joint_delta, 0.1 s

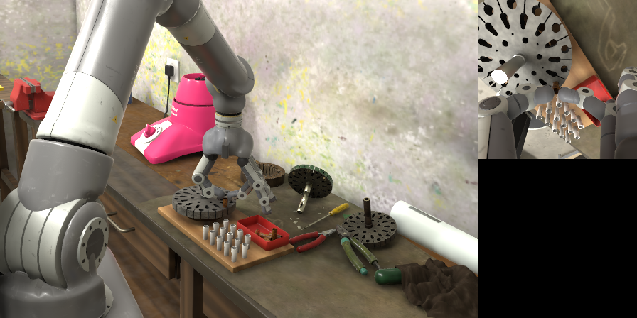R joints -48 32 -7 96 -13 61 53, 483 384 75, 1 -1 -100, 87 -50 1, 5, tips 0 -17 159, 30 102 174, 0 11 160, -30 94 177. Torso joints 630. Camera -4 -672 611, 41 84 -35, 91 -42 5

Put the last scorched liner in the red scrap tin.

R507479500488490543478495t500505497i500505496m500492495r500499499
